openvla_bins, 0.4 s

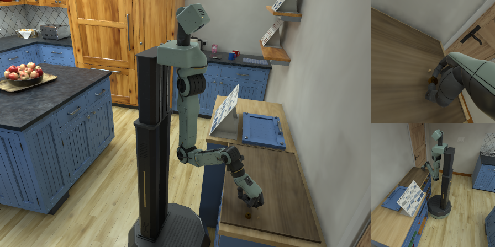R 297 381 1194, -3 89 46, 74 33 -58, 9, tips 23 36 128, 25 74 131, 8 53 78, -13 49 70. Base. Camera 912, 6 -88 -48

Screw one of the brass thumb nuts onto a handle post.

154 72 146 128 120 124 0 128 128 128 128 128 128 128 129 127 128 129 126 128 128 128
